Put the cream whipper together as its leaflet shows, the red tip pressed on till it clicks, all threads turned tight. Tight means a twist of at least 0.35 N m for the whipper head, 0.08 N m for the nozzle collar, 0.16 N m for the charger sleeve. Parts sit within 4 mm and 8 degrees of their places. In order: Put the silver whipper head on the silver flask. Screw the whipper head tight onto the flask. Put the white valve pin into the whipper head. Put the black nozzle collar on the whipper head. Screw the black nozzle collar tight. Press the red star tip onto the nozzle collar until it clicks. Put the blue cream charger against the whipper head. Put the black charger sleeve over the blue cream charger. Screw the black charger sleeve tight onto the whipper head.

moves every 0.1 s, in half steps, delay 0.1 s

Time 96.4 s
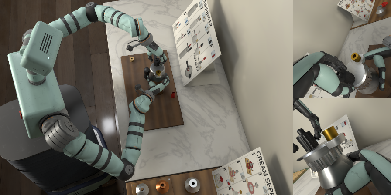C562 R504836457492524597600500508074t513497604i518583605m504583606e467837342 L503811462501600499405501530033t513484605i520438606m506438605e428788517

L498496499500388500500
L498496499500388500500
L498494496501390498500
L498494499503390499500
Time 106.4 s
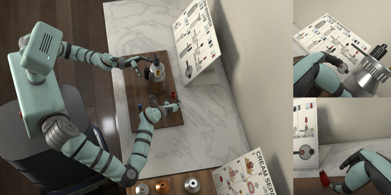C562 R523855434510560579599500487021t513516604i513563605m505537563e472823332 L492835468576509436435500424080t513510603i520412605m505411605e381853511

R501514532 L526500474
R501516534 L530500472
R502514530 L530500472
R501510524 L525500476
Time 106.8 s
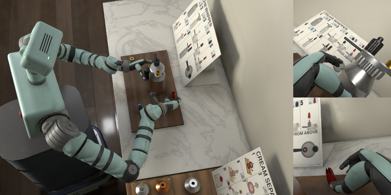C562 R524859440510560579599500487021t513516604i513563605m505537563e473827337 L498835462576509436435500424080t513510603i520412605m505411605e387854506

R500506519 L520500480
R500504514 L515498484e521496490
R501502510 L510498488
L505498492
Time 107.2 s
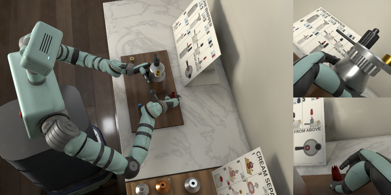C562 R524861444510560579599500487021t513516604i513563605m505537563e473829342 L503836458576509436435500424080t513510603i520412605m505411605e392854502

L504498493
hold
hold
hold
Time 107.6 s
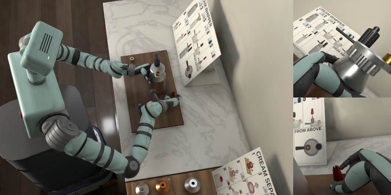C562 R524861444510560579599500487021t513516604i513563605m505537563e473830343 L504836457576509436435500424080t513510603i520411604m505411605e394854501

hold
Rt500504500i500496500 Lt500496501m500504500
Rt500505500i500495500 Lm500505500
Lt500493501
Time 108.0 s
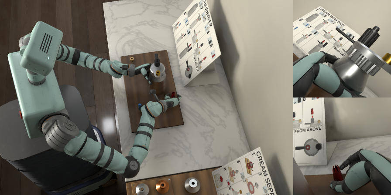C562 R525861444510560579599500487018t513518604i513561605m505537563e473830342 L504836457576509436435500424080t513509604i520411604m505413605e394854501

Rt500504500i500495500 Lt500498501i500501500m500505500
Rt500503500i500495500 Lm500505500
Rt500503500i500495500 Lt500497501m500501500
Rt500504500i500495500 Lt500490502i500502501m500501500
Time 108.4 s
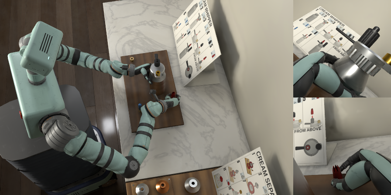C562 R525861444510560579599500487011t513522604i513555605m505537563e473830342 L504836457576509436435500424080t513509604i520411604m505417605e394854501

Ri500495500 Lt500486502i500503501m500502500
Rt500502499i500497499
Rt500505498i501494497m500500498 Lt500491501i500505501m500504500
R497488501t500507498i501493497m500500497 Li500505502m500505501
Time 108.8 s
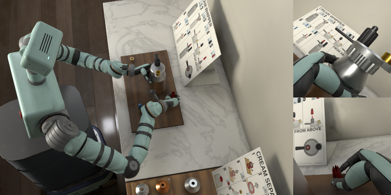C562 R524861444510560579599500487009t513523604i513553606m505537563e473830342 L504836457576509436435500424078t513503605i520411604m505415605e394854501

R498464499t500508498i501493498
R500436500500498500500m500500497e522462495
R501412503500496500500m500500497e529444495
R502398504500494500500
